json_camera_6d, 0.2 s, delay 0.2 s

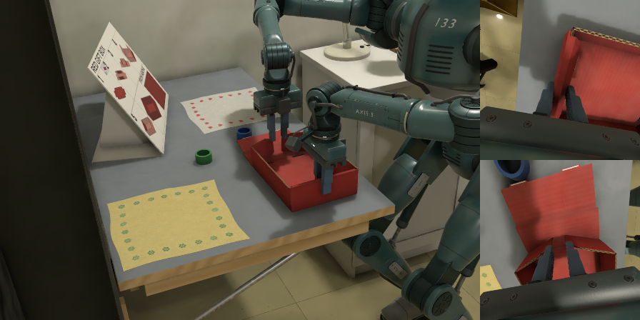R 98 -66 1423, 5 87 50, 93 -22 29, 22. L 184 55 1238, 5 87 50, -36 -45 82, 21. Base. Camera 1488, -7 -87 -49
{"right": {"position": [0.098, -0.066, 1.423], "rotation": [-0.360, -0.445, 0.820, 0.931, -0.223, 0.288], "gripper": 0.022}, "left": {"position": [0.184, 0.055, 1.238], "rotation": [-0.931, 0.220, -0.291, -0.361, -0.447, 0.819], "gripper": 0.021}, "base": [0.000, 0.000, 0.000]}

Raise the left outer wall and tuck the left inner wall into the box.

{"right": {"position": [0.100, -0.057, 1.426], "rotation": [-0.361, -0.438, 0.823, 0.930, -0.233, 0.284], "gripper": 0.025}, "left": {"position": [0.185, 0.058, 1.238], "rotation": [-0.931, 0.230, -0.285, -0.361, -0.444, 0.820], "gripper": 0.011}, "base": [0.000, 0.000, 0.000]}
